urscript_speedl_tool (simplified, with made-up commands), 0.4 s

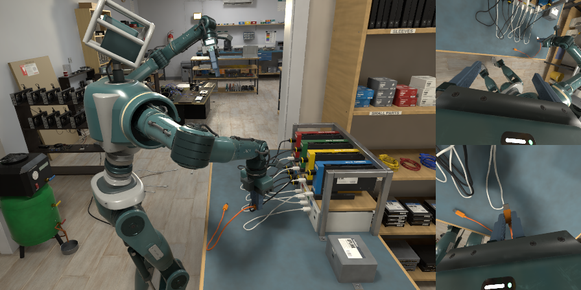R 118 565 806, 5 100 4, 57 0 -82, 14. L -11 185 1270, 16 90 -41, -9 -40 -91, 110. Base. Camera 1514, -1 39 92, 100 3 0

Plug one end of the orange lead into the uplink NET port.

right: speedl(in_tool([-0.046, 0.236, 0.040, -0.10, 0.40, 0.70]), a=5)
right: rq_move(255)
left: speedl(in_tool([0.000, 0.000, 0.000, 0.00, 0.00, 0.00]), a=5)
left: rq_move(0)
set_base([0.000, 0.000, 0.000])
